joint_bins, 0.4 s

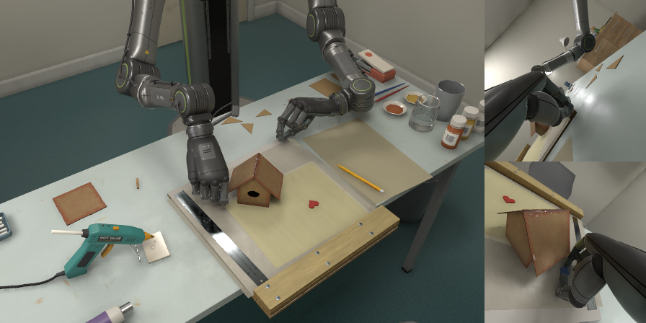R joints 27 34 87 20 -78 23, 722 -494 749, 1 -1 -100, 95 -30 2, 9, tips 21 35 128, 21 73 130, 8 51 81, -12 48 73, -25 48 65. L joints 52 -12 37 78 -81 -112, 640 -221 761, 2 -71 -70, 42 64 -64, 0, tips 17 -57 145, 28 -63 150, 8 -64 151, -12 -49 74, -26 -47 67. Torso joints 641. Camera 1375 -867 1557, -61 42 -68, 57 82 0

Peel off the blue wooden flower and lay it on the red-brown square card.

130 130 131 130 123 129 0 128 128 128 127 129 129 128 129 127 128 129 127 128 128 127 128 128 128 128 128 128 1 128 128 128 128 128 128 128 128 128 128 128 128 128 128 128 128
